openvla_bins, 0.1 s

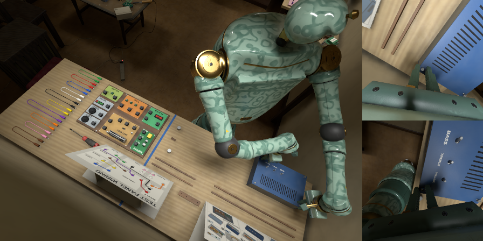R 436 188 1014, -9 44 89, -2 90 -44, 16. L 576 408 921, -10 44 89, 8 -89 45, 16. Base. Camera 1034, 10 -44 -89

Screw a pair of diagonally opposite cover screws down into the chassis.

128 128 128 128 128 128 38 128 128 128 128 128 129 36 128 128 128
